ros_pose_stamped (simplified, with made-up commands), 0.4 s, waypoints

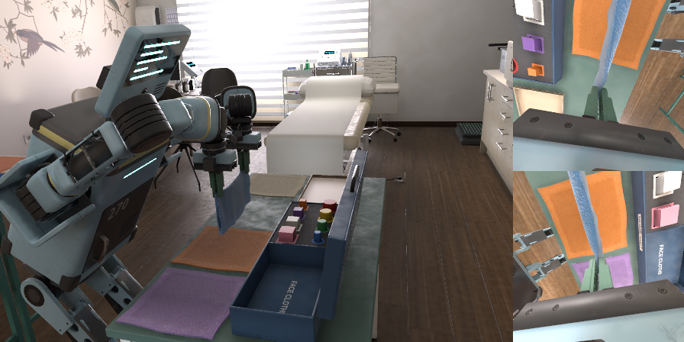R 375 49 210, 0 0 -100, 100 -3 0, 4. L 383 261 208, -1 0 -100, -100 3 1, 4. Base. Camera 840 -1014 654, -30 90 -32, 95 29 -7
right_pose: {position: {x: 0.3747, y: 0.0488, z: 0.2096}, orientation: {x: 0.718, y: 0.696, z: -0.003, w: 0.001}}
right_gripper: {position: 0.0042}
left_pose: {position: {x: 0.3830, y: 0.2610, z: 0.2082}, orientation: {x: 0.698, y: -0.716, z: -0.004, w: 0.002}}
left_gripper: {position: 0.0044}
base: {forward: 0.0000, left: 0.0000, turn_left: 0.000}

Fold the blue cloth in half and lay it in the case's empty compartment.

right_pose: {position: {x: 0.3919, y: -0.0044, z: 0.2140}, orientation: {x: 0.715, y: 0.699, z: 0.005, w: 0.010}}
right_gripper: {position: 0.0016}
left_pose: {position: {x: 0.3978, y: 0.2082, z: 0.2118}, orientation: {x: 0.701, y: -0.713, z: 0.004, w: -0.004}}
left_gripper: {position: 0.0017}
base: {forward: 0.0000, left: 0.0002, turn_left: 0.000}
